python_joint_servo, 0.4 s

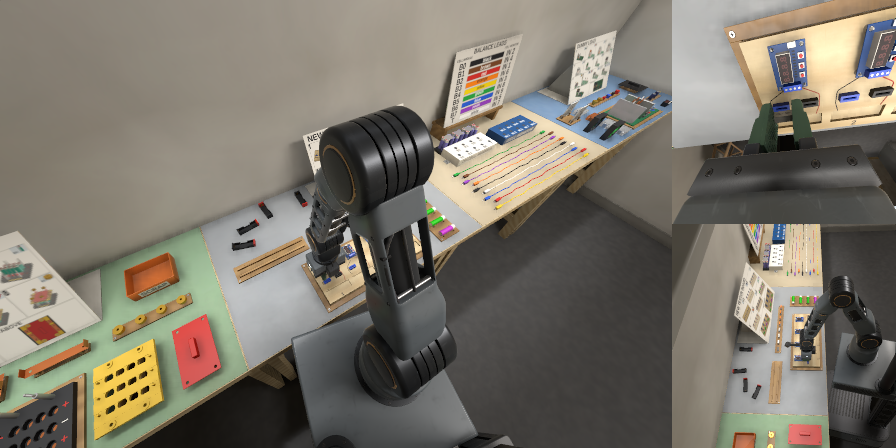R joints -12 22 141 -1 16 1, 341 59 67, 1 0 -100, 21 -98 0, 21. Torso joints 526. Base. Head -19 53. Camera 10 143 746, 57 -20 -80, -32 -95 0
arm.servo_j([-0.208, 0.387, 2.456, -0.014, 0.285, 0.009])
arm.gripper.move(0.021)
torso.move(0.526)
base.move(0.000, 0.000, 0.000)
head.move(-0.329, 0.921)

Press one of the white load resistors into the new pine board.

arm.servo_j([-0.226, 0.415, 2.487, -0.006, 0.230, 0.019])
arm.gripper.move(0.000)
